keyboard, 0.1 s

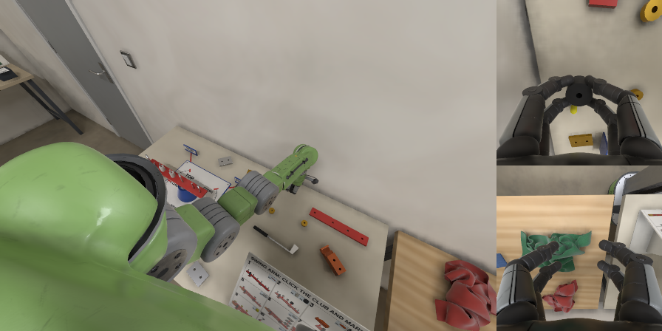R 512 626 -286, 0 100 0, -86 0 51, 60, tips 18 -38 146, 18 38 146, -18 38 146, -18 -38 146. L 224 796 468, 0 100 0, -52 0 -85, 14, tips 19 14 145, 18 -15 145, -18 -15 145, -18 15 145. Base. Camera 868, 0 79 61, 100 0 0

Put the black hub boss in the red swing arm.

L> a1 r2 x14
